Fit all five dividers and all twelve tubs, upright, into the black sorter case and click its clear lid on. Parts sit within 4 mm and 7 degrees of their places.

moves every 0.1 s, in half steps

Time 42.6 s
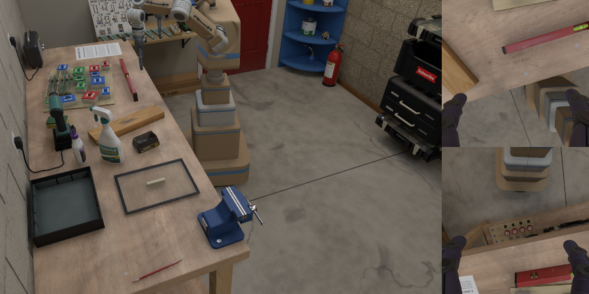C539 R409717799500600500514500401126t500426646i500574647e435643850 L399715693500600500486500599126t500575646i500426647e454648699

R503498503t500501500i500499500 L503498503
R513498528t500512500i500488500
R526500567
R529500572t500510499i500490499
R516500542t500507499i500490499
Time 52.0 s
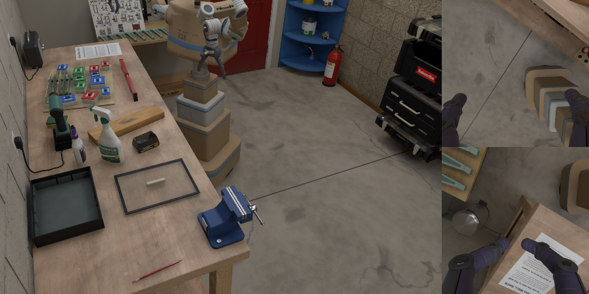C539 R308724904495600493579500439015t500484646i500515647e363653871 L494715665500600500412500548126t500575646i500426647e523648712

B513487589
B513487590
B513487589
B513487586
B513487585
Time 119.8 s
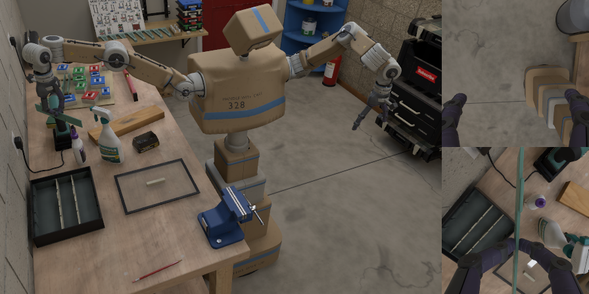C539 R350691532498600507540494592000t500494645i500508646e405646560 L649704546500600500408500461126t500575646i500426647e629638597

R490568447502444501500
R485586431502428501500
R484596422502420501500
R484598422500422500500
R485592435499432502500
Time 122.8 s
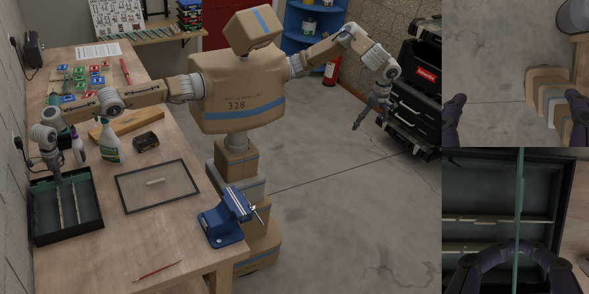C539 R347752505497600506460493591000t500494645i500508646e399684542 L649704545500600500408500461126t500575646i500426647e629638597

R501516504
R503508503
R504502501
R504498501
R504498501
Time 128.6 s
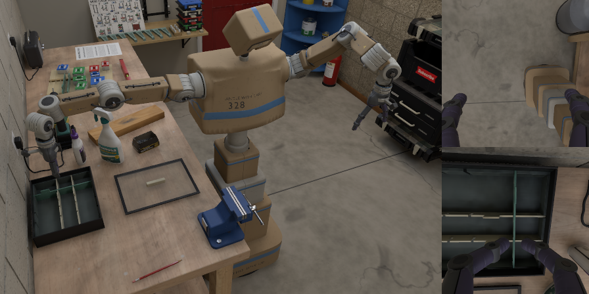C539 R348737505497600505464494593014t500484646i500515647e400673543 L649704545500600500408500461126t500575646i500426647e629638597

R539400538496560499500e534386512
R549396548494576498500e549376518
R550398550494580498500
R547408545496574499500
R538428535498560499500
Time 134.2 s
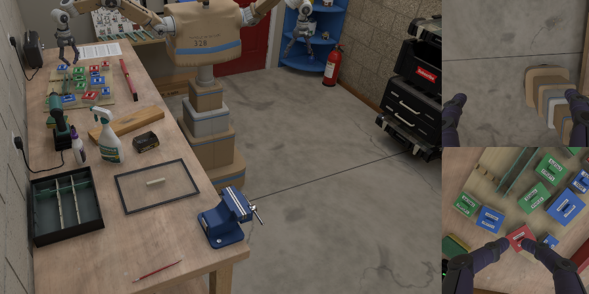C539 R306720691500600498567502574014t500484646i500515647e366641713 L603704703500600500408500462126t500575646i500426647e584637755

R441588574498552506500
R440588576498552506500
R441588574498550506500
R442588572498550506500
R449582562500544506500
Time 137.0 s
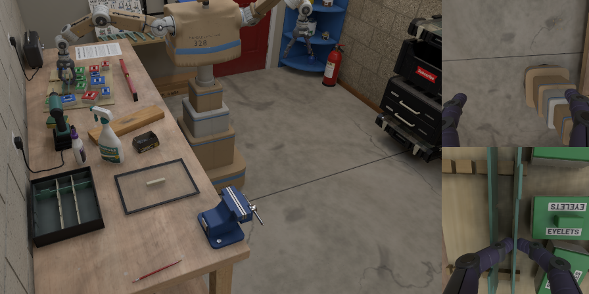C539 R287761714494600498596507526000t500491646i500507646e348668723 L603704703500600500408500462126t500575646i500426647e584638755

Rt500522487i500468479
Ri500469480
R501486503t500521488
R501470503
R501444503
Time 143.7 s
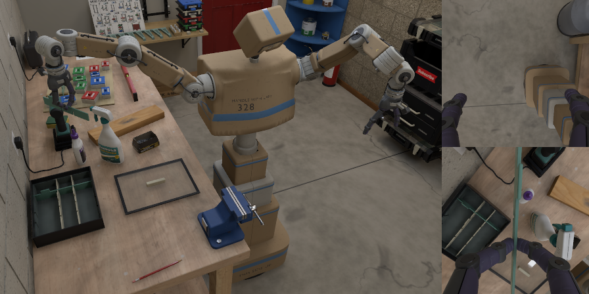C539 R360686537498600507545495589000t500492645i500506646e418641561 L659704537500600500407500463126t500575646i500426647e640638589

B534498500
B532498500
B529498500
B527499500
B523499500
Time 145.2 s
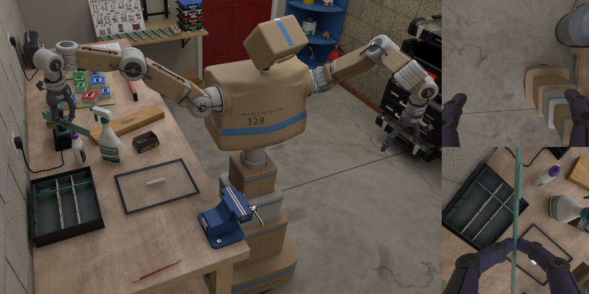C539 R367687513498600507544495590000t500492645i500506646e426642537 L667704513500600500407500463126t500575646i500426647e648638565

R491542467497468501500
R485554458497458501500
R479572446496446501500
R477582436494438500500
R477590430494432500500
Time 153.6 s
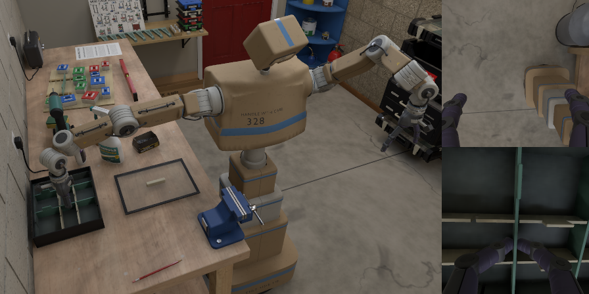C539 R359762486496600507460492591002t500490646i500509646e416686516 L667704513500600500407500463126t500575646i500426647e648638565

Rt500493500i500507500
Rt500495500
R502496505t500498500
R502494505
R502482505
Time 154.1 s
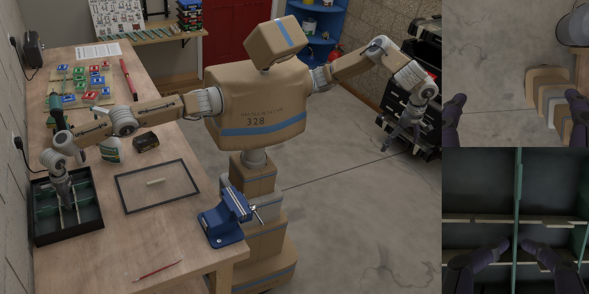C539 R359762486496600507460492591015t500484646i500515646e416686516 L667704513500600500407500463126t500575646i500426647e648638565

R503464503
R503440503
R505422504
R504402506
R505394508500502500500
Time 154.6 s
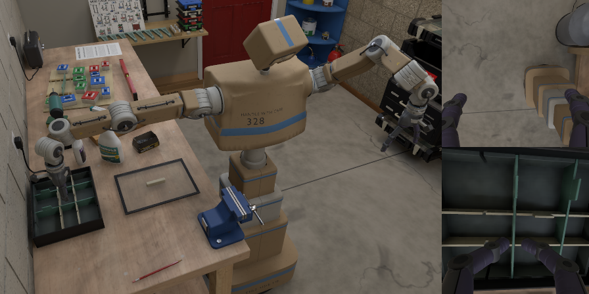C539 R359747485495600506460492591015t500484646i500516646e415683519 L667704513500600500407500463126t500575646i500426647e648638565

R509396516500512500500e503448510
R515408529501524498500e507432511
R524410549501544498500e514408520
R533410566499560497500
R536406575496570499500
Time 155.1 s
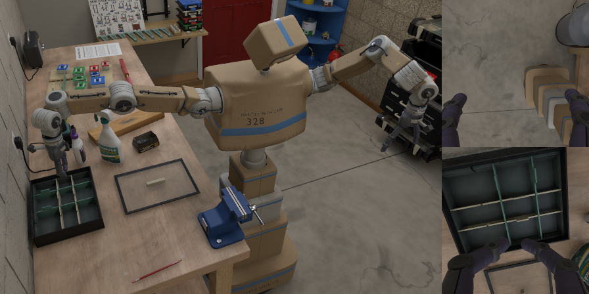C539 R363724494498600506487494599015t500484646i500516646e417663524 L667704513500600500407500463126t500575646i500426647e648638565

R539404574496570499500
R535414566499564497500
R529430553501554498500
R522448540501540498500
R516462527500526500500
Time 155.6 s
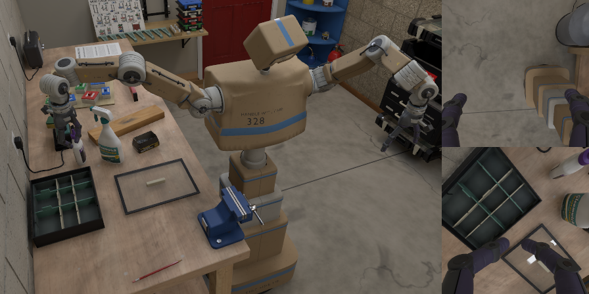C539 R370704509501600504538496593015t500484646i500516646e426642532 L667704513500600500407500463126t500575646i500426647e648638565

R509478516500514500500
hold
hold
R501498503
hold
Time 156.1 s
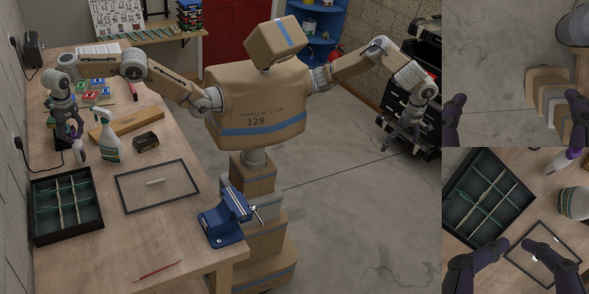C539 R371702510501600504543496590015t500484646i500516646e428640533 L667704513500600500407500463126t500575646i500426647e648638565

hold
hold
R501498503
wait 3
B499500500
B495500500
B489500500
B483500501
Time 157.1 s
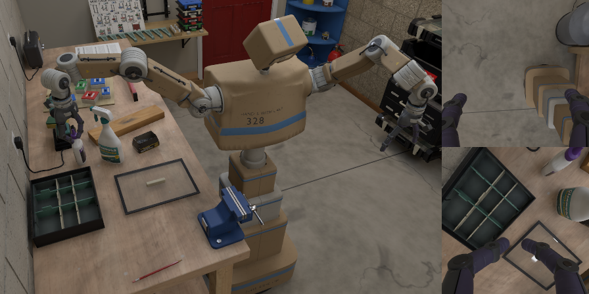C539 R371702512501600504543496590015t500484646i500516646e427640535 L666705514500600500407500463126t500575646i500426647e647638567

B477500501
B471500501
B465501501
B458501501
B454500501
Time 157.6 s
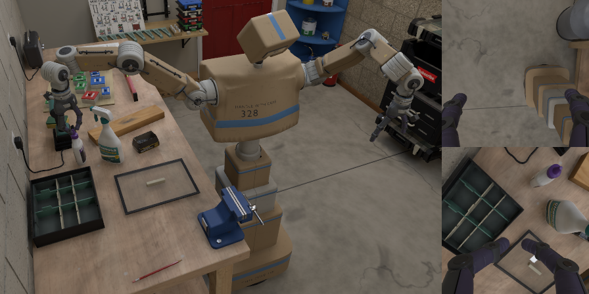C539 R365702526501600504543496590015t500484646i500516646e421640550 L661704530500600500407500463126t500575646i500426647e642637582

B450500501
B444501501
B439501501
B436501502
B433501502
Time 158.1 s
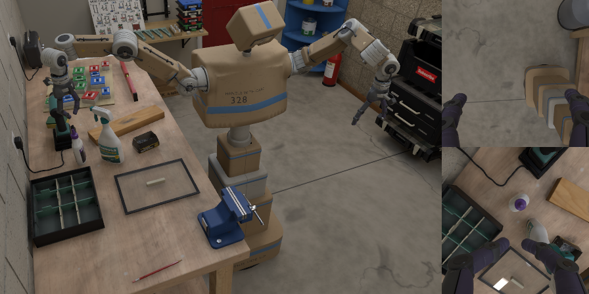C539 R355702552501600504543496590015t500484646i500516646e411640576 L650704558500600500407500462126t500575646i500426647e631637610

B430500502
B428500502
B424501502
B424501501
B423501502
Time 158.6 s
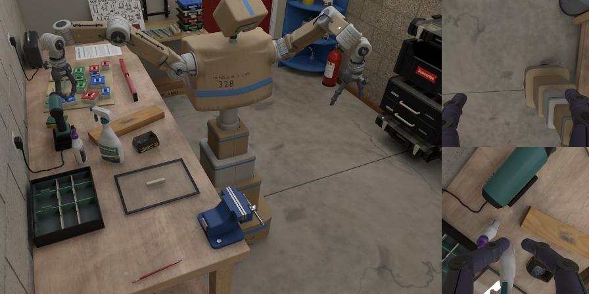C539 R341702586501600504542496591015t500484646i500516646e398640610 L637704593500600500408500462126t500575646i500426647e618638645

B422501502
B420501502
B422500502
B423500502
B424501502
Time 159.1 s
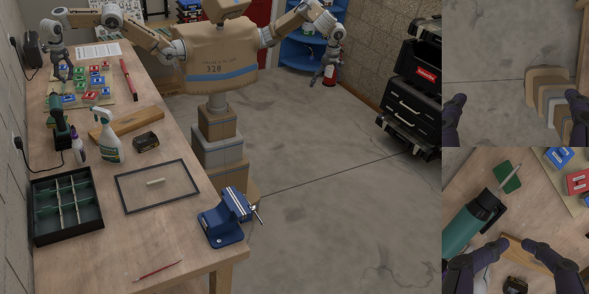C539 R327702622501600504541496591015t500484646i500516646e383640646 L622704631500600500408500461126t500575646i500426647e602638683

B426501502
B427501502
R500496506 B432501501
B434501501
B438500502
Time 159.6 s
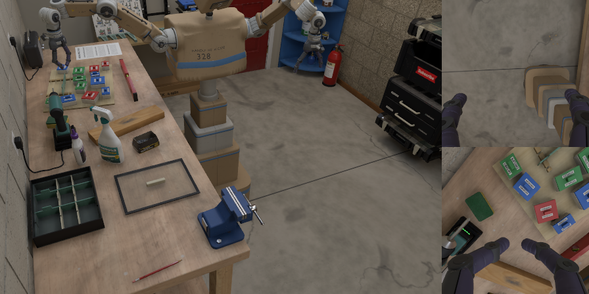C539 R313702655501600504541496591015t500484646i500516646e369640679 L609704666500600500408500461126t500575646i500426647e589638717

B442500502
B446501501
B450501501
B455500501
B461500501
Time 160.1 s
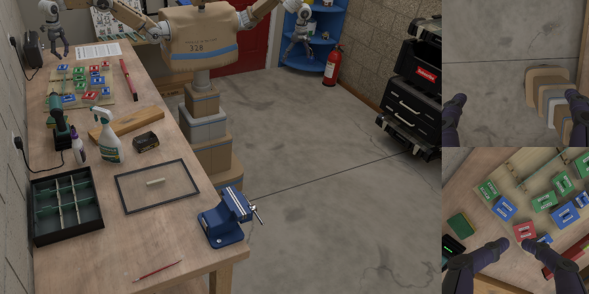C539 R303702679501600504540496591015t500484646i500516646e359640703 L599704691500600500408500460126t500575646i500426647e578638742

B466500501
B472501501
B478500500
B485500500
B491500500
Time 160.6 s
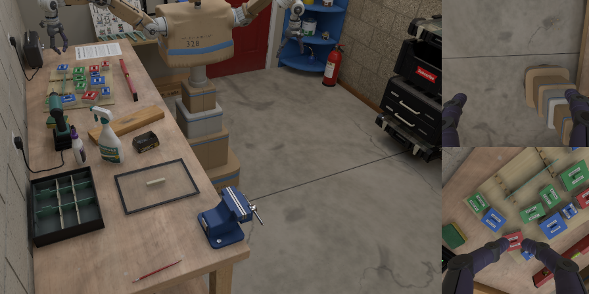C539 R298702691501600504540496592015t500484646i500516646e354640715 L593704704500600500408500460126t500575646i500426647e573638754

hold
hold
hold
R493510512500508500500
R485524524498520499500
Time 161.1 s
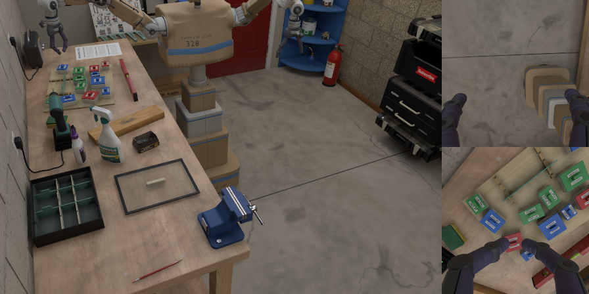C539 R297703692501600504542496591015t500484646i500516646e353641716 L593705704500600500408500460126t500575646i500426647e573638756

R474546535498534499500
R466562545497546501500
R457580554499558504500
R452588561499566504500
R448596566499570504500
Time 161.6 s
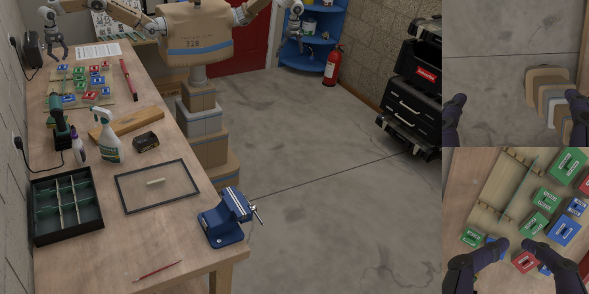C539 R288721703502600501576498565015t500484646i500516646e347647719 L593704704500600500408500460126t500575646i500426647e573638756

R449596564499568504500
R457592554499558504500
R468584540499542504500
R483582524501524504500
R494580511501510503500
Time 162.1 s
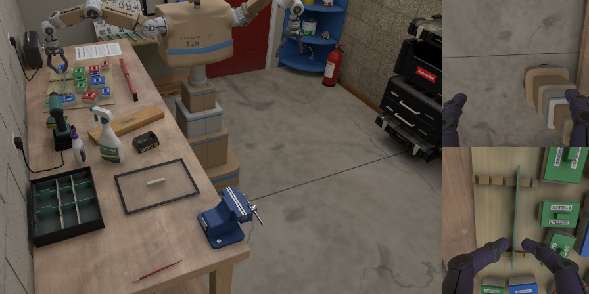C539 R278744714501600499596499527015t500484646i500516646e339661724 L593704705500600500408500460126t500575646i500426647e573638755

R499566504
R499546502
R501522503
hold
hold
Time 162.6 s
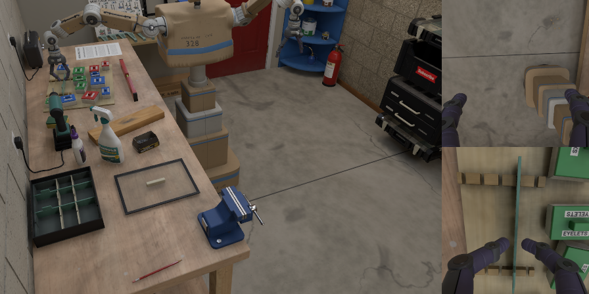C539 R278755714500600500597500526015t500484646i500516646e337667723 L593704705500600500408500460126t500575646i500426647e573638755

hold
R501512503
R504524501
R504528501
R501520503
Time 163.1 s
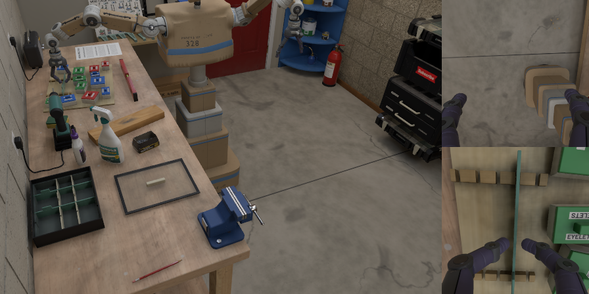C539 R278759714501600500597500526015t500484646i500516646e336669722 L593704704500600500408500460126t500575646i500426647e573638755

R501512503
hold
hold
hold
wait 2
R499496504
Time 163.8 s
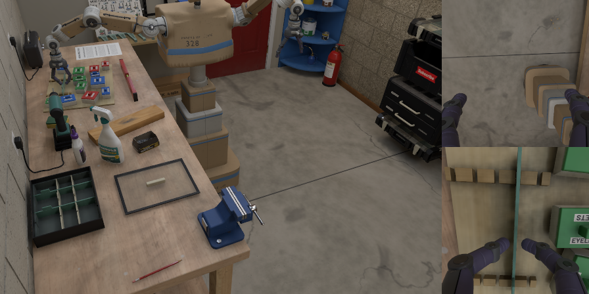C539 R278761714500600500597500526015t500484646i500516646e336670722 L593704704500600500408500460126t500575646i500426647e573638755

hold
hold
hold
Rt500504500i500496500
hold
Rt500504500i500496500
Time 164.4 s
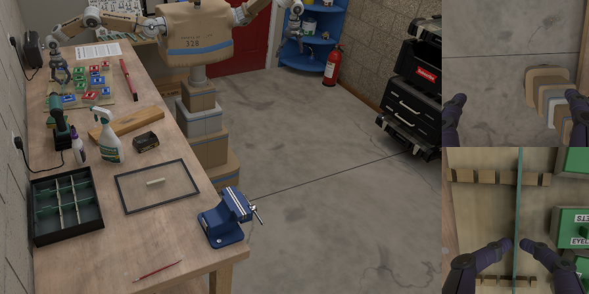C539 R278761714500600500597500526008t500488646i500513646e336670723 L593704704500600500408500460126t500575646i500426647e573638755

Rt500504500i500496500
Rt500504500i500496500
Rt500504500i500496500
Rt500504500i500496500
Rt500504498i500493497
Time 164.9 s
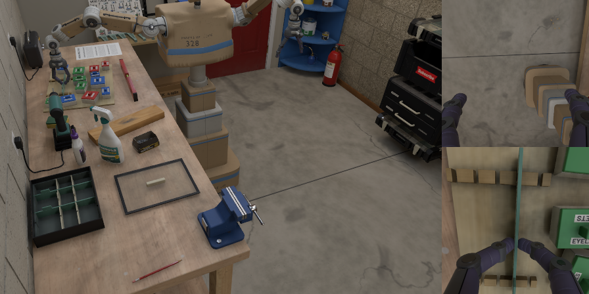C539 R278761714500600500597500526001t500492646i500509647e336670723 L593704705500600500408500460126t500575646i500426647e573638755

Rt500512494i500481490
Rt500519488i500470481
R501488503t500521488i500469480
R501470503i500469480
R501444503
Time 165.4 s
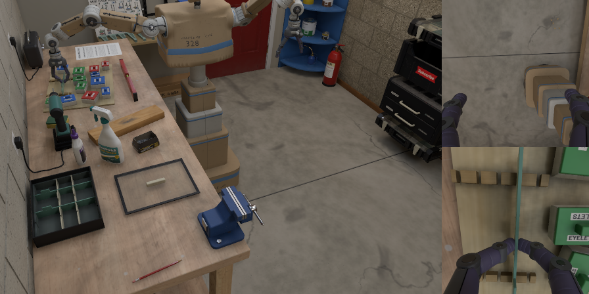C539 R278758714500600500597500526000t500494645i500508646e337669723 L593704704500600500408500460126t500575646i500426647e573638755

R503418503
R501392503
R501374503500500500500
R507372498500506500500
R517386487501514498500
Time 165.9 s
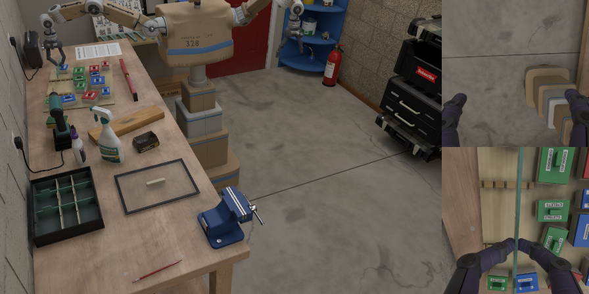C539 R279730714499600500597501523000t500494645i500508646e342654724 L593704705500600500408500460126t500575646i500426647e573638755

R533396474501528496500
R548396456501544496500
R560392445502554494500
R566392441502556494500
R563396444502556494500
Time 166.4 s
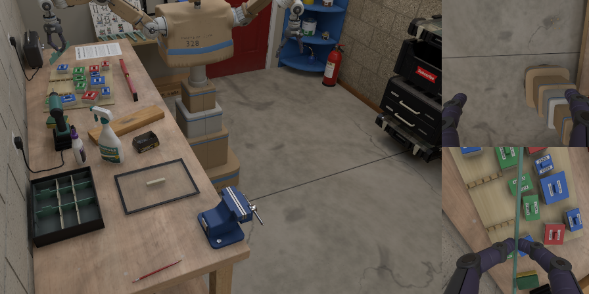C539 R292704701502600502599498483000t500494645i500508646e353639721 L593705704500600500408500460126t500575646i500426647e573638755

R558404451500550494500
R546424462500540494500
R534444472500530494500
R519466483499518496500
hold
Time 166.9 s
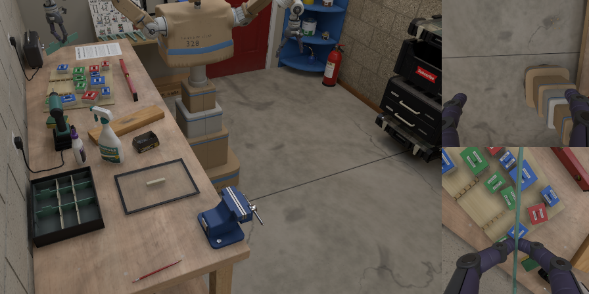C539 R301689693506600502590495457000t500494645i500508646e360634719 L593704704500600500408500460126t500575646i500426647e573638756

R504494501498504499500
hold
hold
R501496504
hold
B502500500
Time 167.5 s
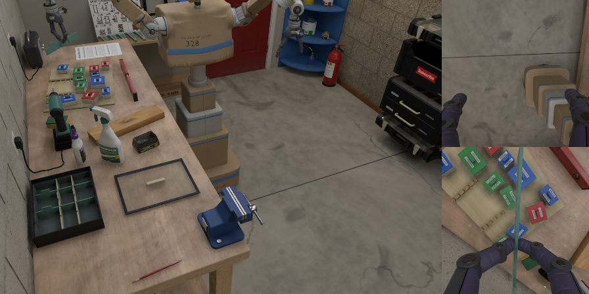C539 R301689693507600501590495456000t500494645i500508646e360633719 L593704704500600500408500460126t500575646i500426647e573638756

B505500500
B509499500
B512499500
B516499500
B519498500
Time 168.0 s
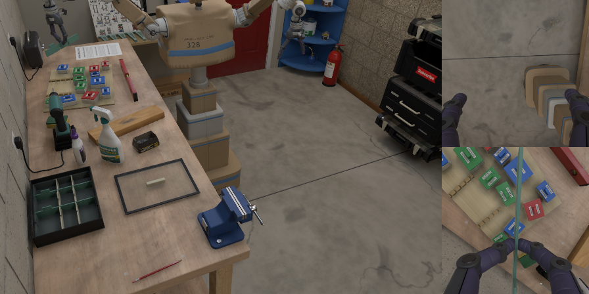C539 R303689687507600501590495456000t500494645i500508646e362634714 L595704699500600500408500460126t500575646i500426647e574638751

B521498500
B524498500
B527498500
B530498501
B533498501
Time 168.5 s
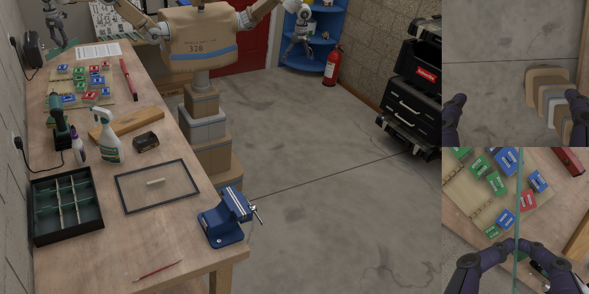C539 R308689674507600501590495456000t500494645i500508646e366633702 L600704686500600500408500460126t500575646i500426647e579638739

B535497500
B538497500
B541497500
B542497501
B544496501
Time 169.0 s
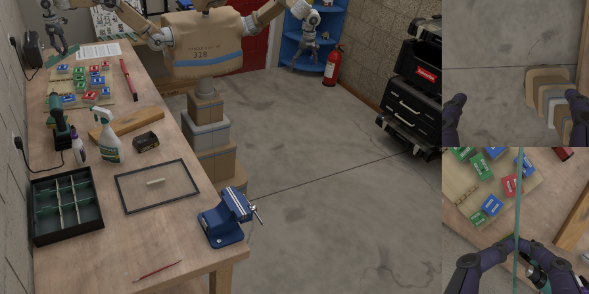C539 R315689655507600501590495456000t500494645i500508646e372633683 L607704667500600500408500460126t500575646i500426647e585638720

B546496500
B548496500
B550496500
B551496501
B553496501
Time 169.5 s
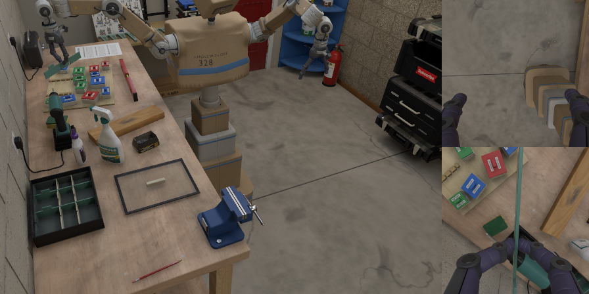C539 R323689631507600501590495457000t500494645i500508646e381633660 L615704643500600500409500460126t500575646i500426647e593638697

B553496501
B554496500
B556496500
B555496500
B555496501
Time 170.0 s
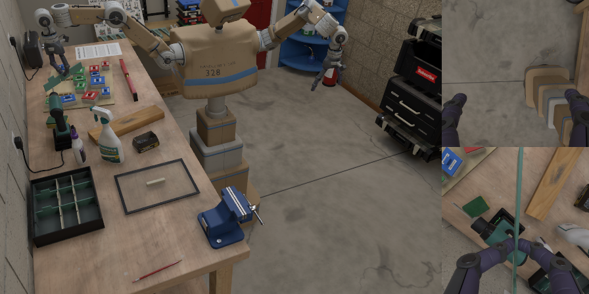C539 R333689604506600501590495457000t500494645i500508646e390633633 L624704617500600500409500460126t500575646i500426647e603638671

B556495501
B555495501
B555496500
B556496500
B555496500
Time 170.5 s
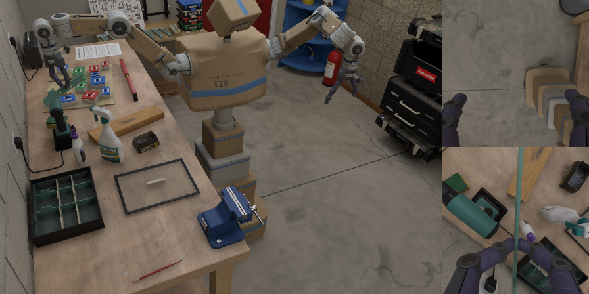C539 R342689577506600501590495457000t500494645i500508646e400633606 L634705590500600500409500459126t500575646i500426647e612638644

B554496501
B554496501
B552496501
B550496500
B549496500
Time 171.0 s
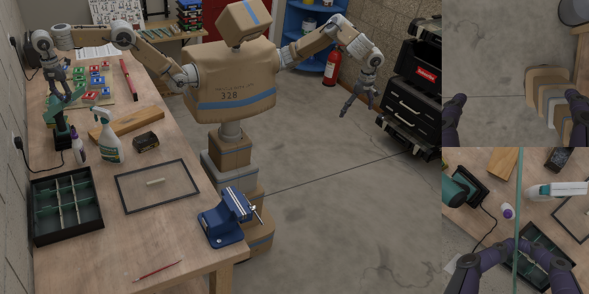C539 R351689551506600501590495457000t500494645i500508646e409634580 L643704565500600500409500459126t500575646i500426647e621638619

B547496500
B545496501
B543497501
B542497500
B540497500
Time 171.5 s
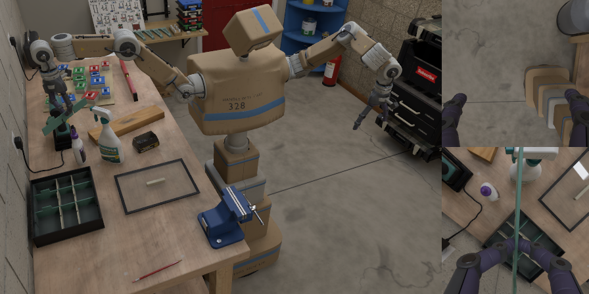C539 R359689530506600501590495457000t500494645i500508646e417633558 L651704544500600500409500459126t500575646i500426647e629638597

B537497500
B534497500
B531497500
B530498501
B527498501
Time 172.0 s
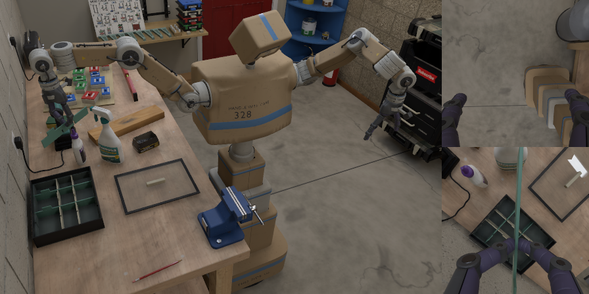C539 R365689514507600501590495457000t500494645i500508646e423634542 L656704529500600500409500459126t500575646i500426647e635637581

B523498500
B521498500
B518499500
B514499500
B511499500
